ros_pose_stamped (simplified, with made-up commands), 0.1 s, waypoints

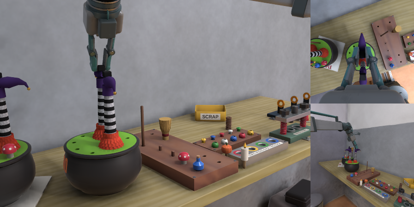R 1004 251 1052, 47 -15 -87, -30 -95 0, 15. Camera 315 629 1152, 77 -59 -24, -61 -79 -3
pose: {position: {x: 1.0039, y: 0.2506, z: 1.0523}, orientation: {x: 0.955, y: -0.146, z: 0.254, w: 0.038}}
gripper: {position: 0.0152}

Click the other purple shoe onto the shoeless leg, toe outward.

pose: {position: {x: 1.0039, y: 0.2506, z: 1.0478}, orientation: {x: 0.954, y: -0.149, z: 0.257, w: 0.037}}
gripper: {position: 0.0334}
